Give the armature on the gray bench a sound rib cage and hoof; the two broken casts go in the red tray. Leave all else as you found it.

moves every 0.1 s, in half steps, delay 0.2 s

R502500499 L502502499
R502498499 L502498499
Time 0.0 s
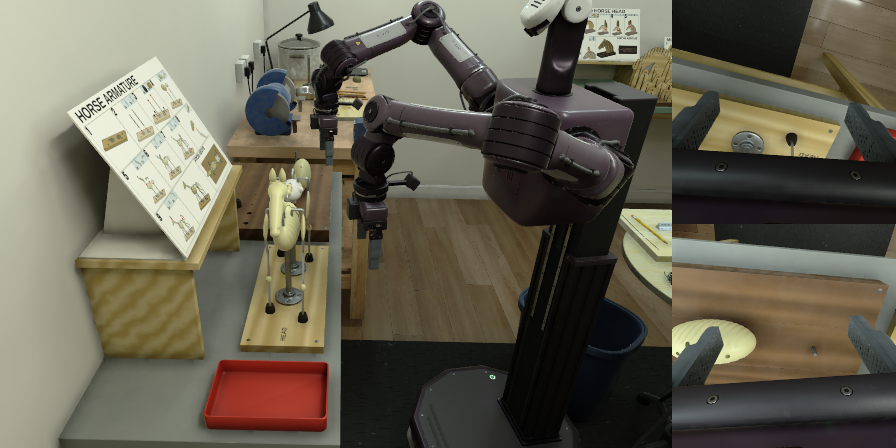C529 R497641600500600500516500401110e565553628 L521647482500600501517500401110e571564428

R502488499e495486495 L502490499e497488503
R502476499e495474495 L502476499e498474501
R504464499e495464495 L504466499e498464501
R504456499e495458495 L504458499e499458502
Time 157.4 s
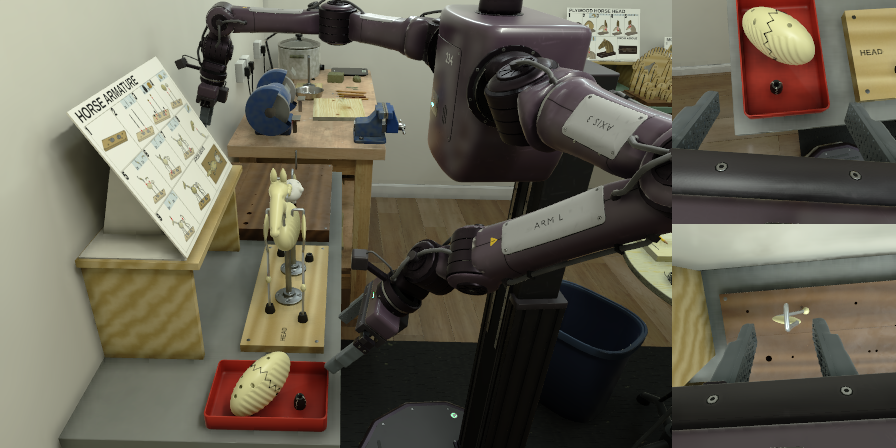C529 R413618593474596502500498600048e505548588 L505648413438577512518500598110e589548358

hold
hold
R500514500500502500485
R498526501500502500474
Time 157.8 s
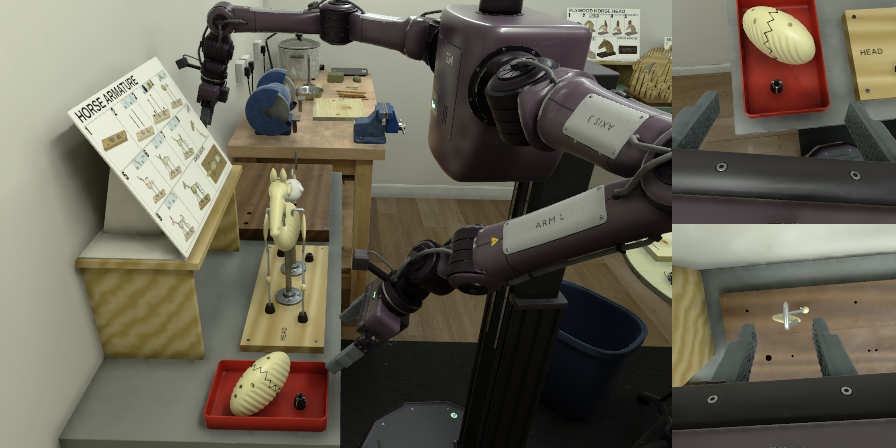C529 R413618593474596502500498600048e505548589 L505648413437577512518500598110e589548358

R495534503
R493534502
R496530501498502499500
R498522499
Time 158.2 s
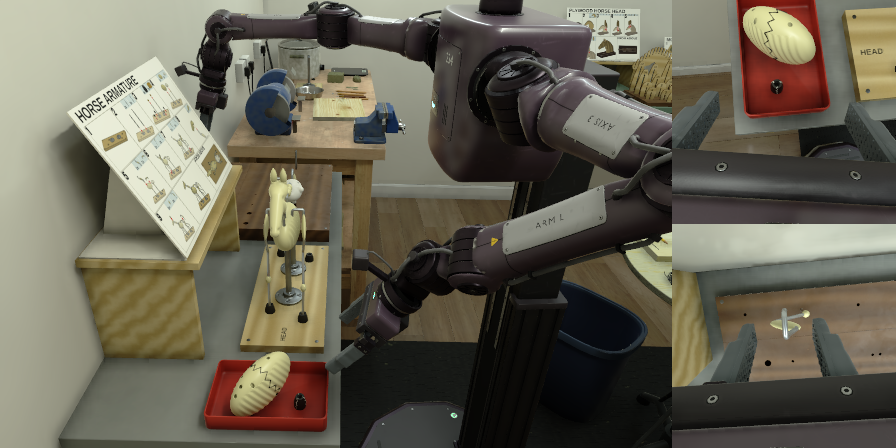C529 R411625594474597502501498600035e503551586 L505648413438577512518500598110e589548358

R501512498
hold
hold
R504500501502500501478
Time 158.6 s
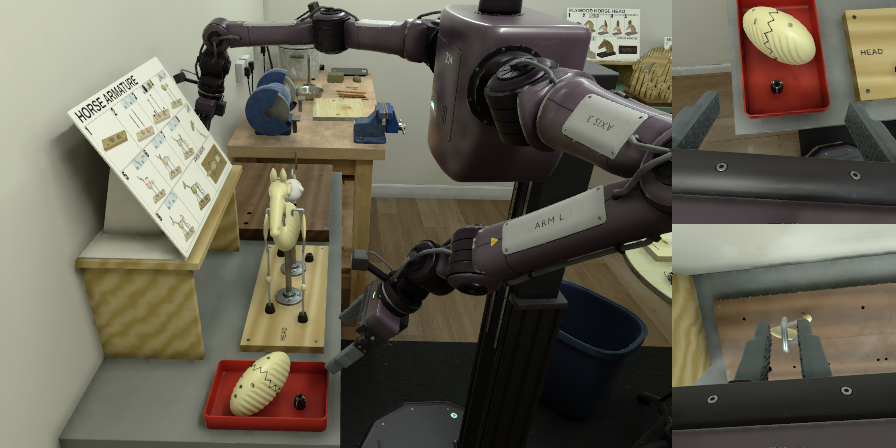C529 R410628594474597502502499600022e501553584 L505648413437577512518500598110e589548358

hold
hold
hold
hold
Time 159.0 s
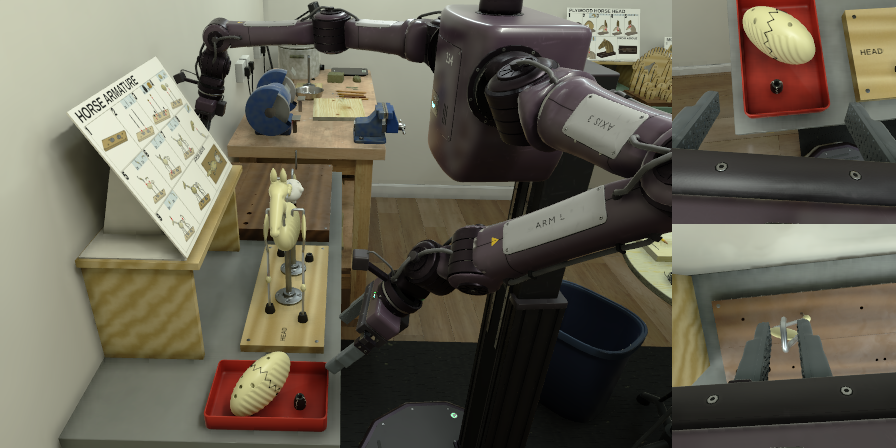C529 R410628594474597502502498600012e501552584 L505648413438577512518500598110e589548358

hold
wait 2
R505486497
R505470497
R504460499
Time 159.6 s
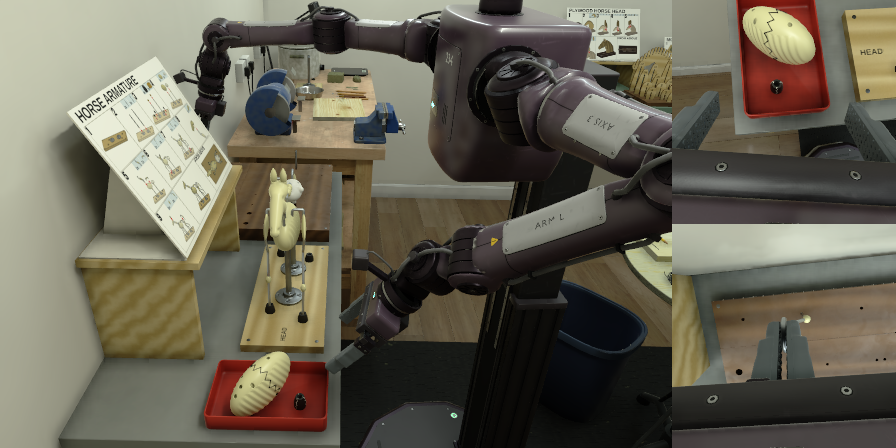C529 R410628594474597502502498600004e501552584 L505648413437577512518500598110e589548358

R509458498498500499500
R526460497
R547458496e540476552
R568462485e558476568
